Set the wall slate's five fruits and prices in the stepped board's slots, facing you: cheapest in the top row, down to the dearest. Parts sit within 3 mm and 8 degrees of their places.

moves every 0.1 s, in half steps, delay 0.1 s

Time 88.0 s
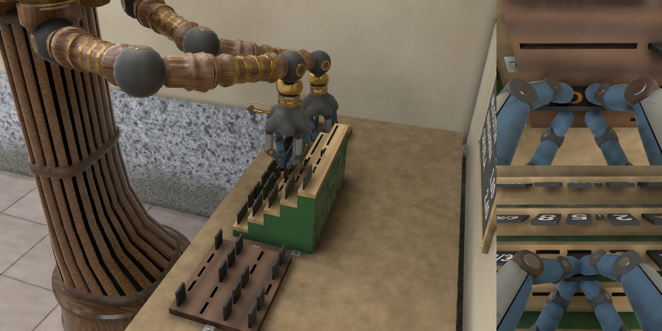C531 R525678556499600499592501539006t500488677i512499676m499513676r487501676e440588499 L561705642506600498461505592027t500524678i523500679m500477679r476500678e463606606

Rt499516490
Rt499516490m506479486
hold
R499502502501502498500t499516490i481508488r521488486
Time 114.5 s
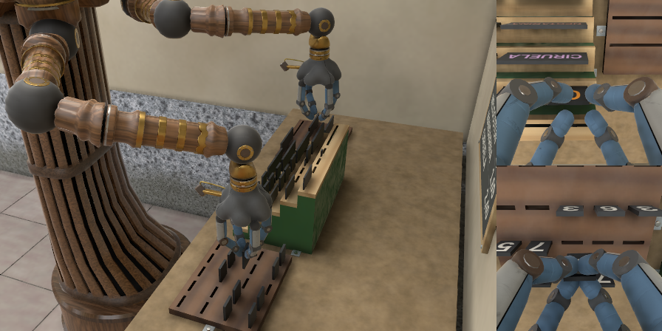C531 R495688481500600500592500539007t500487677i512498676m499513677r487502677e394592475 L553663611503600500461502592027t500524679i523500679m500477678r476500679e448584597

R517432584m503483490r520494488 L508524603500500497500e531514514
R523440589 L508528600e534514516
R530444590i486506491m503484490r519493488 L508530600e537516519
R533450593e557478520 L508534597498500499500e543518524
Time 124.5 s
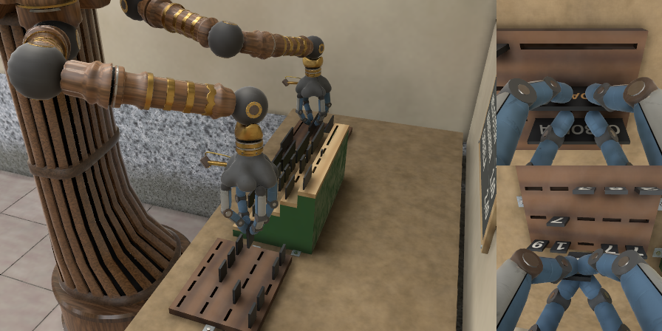C531 R501672482500598482592507537006t500487676i512498676m499512676r488502676e400577478 L561705683506600497461505592027t500524679i524500679m500477678r476500679e481606620

R544458592502500501500e566482528
R545460595e569486531
R545460595502500501500i476509483r528492480e569490534
R546462596e569490536
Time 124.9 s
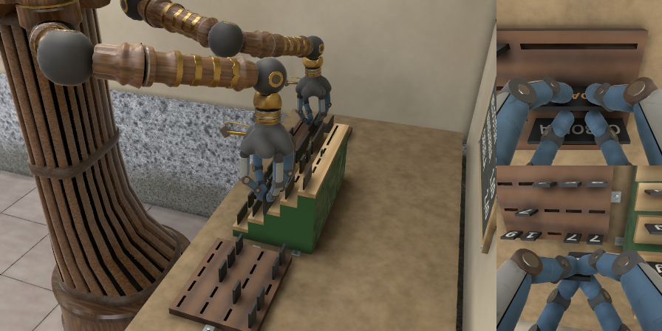C531 R511663502499599483592508537006t500487676i512498676m499512676r488502676e413573485 L561705683507600497461505592027t500524679i524500679m500477678r476500679e481606620

R545466595502500501500e575494542
R546470596i477510483r528491480e577496546
R548474597e574498549
R548482597500500500500e576504553
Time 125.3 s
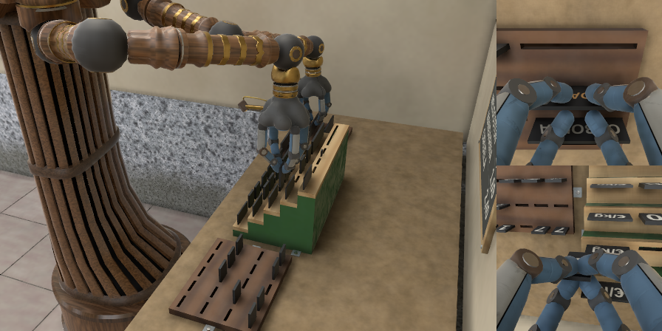C531 R522657522498599484592508537006t500487676i512498676m499512676r488501676e428570494 L561705683507600497461505592027t500524679i524500679m500477678r476500679e480606620

R545492595e575510555
R538510581t499518488i477511484m504472480r528490480e564518548
R528526562e549524538
R514540536
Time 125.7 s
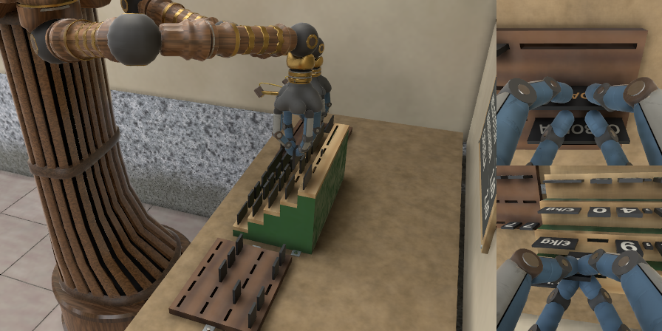C531 R531659539497599483592509537006t500487676i512498676m499512676r488501676e441572503 L561705683506600497461505592027t500524679i524500679m500477678r476500679e480606620

R505548515
R497544503t499518488i477512484r528489479
R497530500
R497512503
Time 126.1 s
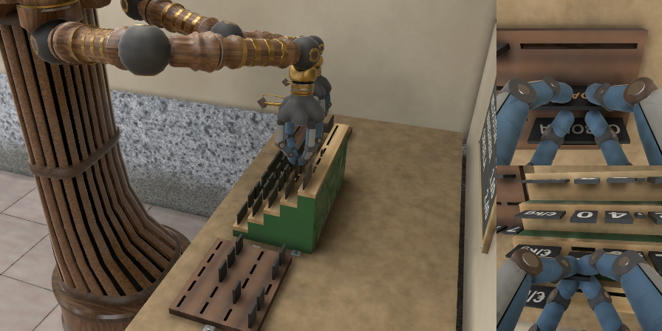C531 R531668541497599484592509537006t500487676i512498676m499512676r488501676e443578504 L561705683507600497461505592027t500524679i524500679m500477678r476500679e480606620

hold
Rt499518488i477513484r528488479
R499498502
hold
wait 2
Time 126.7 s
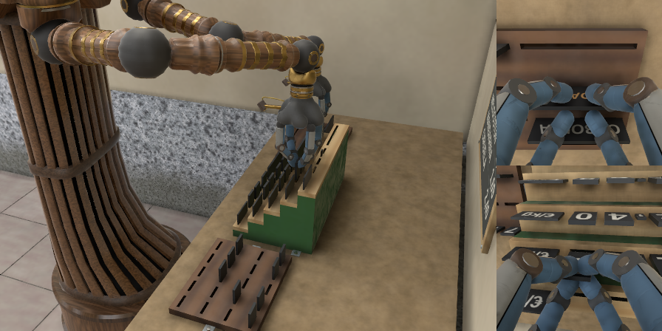C531 R532669541498599484592508537006t500487676i512498676m499512676r488501676e443579503 L561705683506600497461505592027t500524679i524500679m500477678r476500679e480606620

Rt499518488i478514484m505472480r528487479
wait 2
R499500502499500502500
R500504503
R500508503499500502500t499518488i478515485r528486479
R499510504
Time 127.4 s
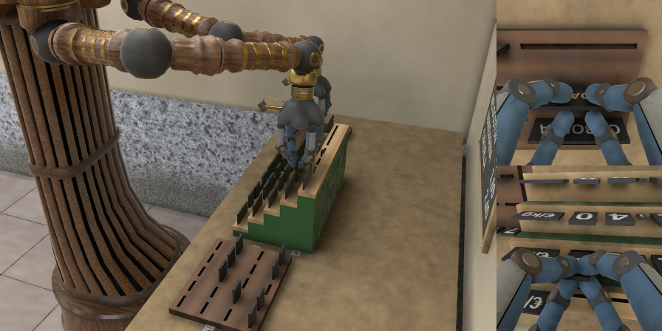C531 R532670541497599483592510537006t500487676i512498676m499512676r488501676e444579504 L561705683507600497461505592027t500524679i524500679m500477678r476500679e480606620

R497510503e511504509
R497508503t499518488m506472480r528485479e509504508
R499508502t499518488
R499508502t499518488i478516485
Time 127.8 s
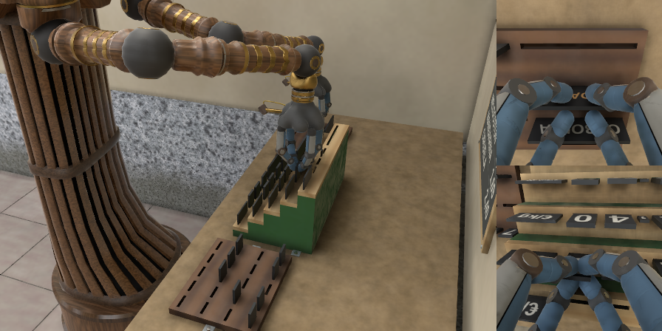C531 R532672541496598483592510537006t500487676i512498676m499512676r488501676e444580505 L561705683507600497461505592027t500524679i524500679m500477678r476500679e480606620

R499506502t499518488
R497502503t499518488r528484479
Rt499518488
Rt499518488i479517485
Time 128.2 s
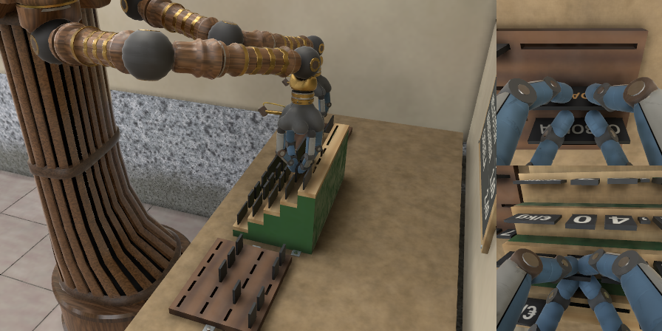C531 R532673541497598483592510537006t500487676i512498676m499512676r488501676e444580505 L561705683507600497461505592027t500524679i524500679m500477678r476500679e480606620

R499502502t499518488
Rt499509494i488506493m504485491r516494490
R499500502t500499500i499500500m500499500r501500500
Ri501500500m500501500r499500500
Rt500499500i502501500m500502500r499500500
